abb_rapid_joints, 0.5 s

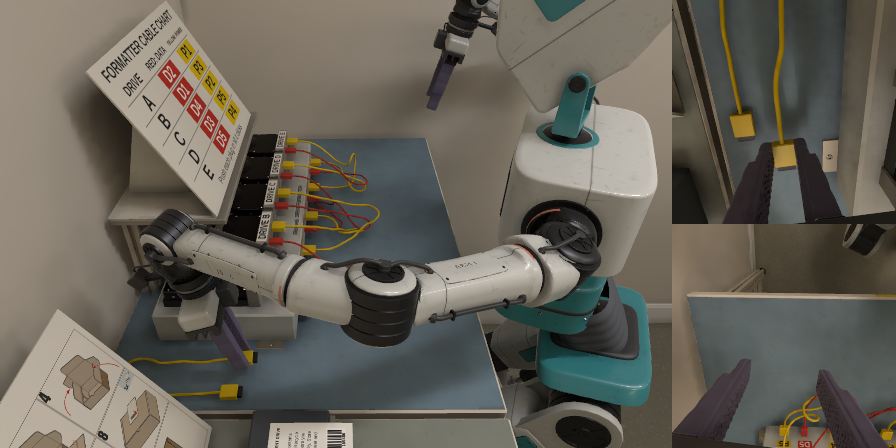R joints 135 71 -94 115 112 -105 32, 379 -321 211, 25 7 -97, -26 97 0, 70. L joints 109 52 -112 59 111 -103 -148, 488 445 46, -22 -11 -97, 46 -89 0, 23. Torso joints 246. Base. Camera 118 886 722, 32 -74 -60, -92 -39 -1
T_ROB_R: MoveAbsJ [134.7,71.4,-94.1,114.6,112.3,-105.1,32.1], vmax, fine, tool0;
T_ROB_R: g_MoveTo 69.8;
T_ROB_L: MoveAbsJ [109.2,52.5,-112.1,58.8,110.8,-102.7,-147.8], vmax, fine, tool0;
T_ROB_L: g_MoveTo 22.7;
Set_torso [246.0];
Set_base [0.0,0.0,0.0];

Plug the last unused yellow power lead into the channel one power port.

T_ROB_R: MoveAbsJ [134.8,71.4,-94.1,114.5,112.3,-105.2,32.1], vmax, fine, tool0;
T_ROB_L: MoveAbsJ [121.5,75.5,-112.4,99.5,113.5,-101.5,-106.2], vmax, fine, tool0;
T_ROB_L: g_MoveTo 0.0;
Set_base [0.0,0.1,0.0];
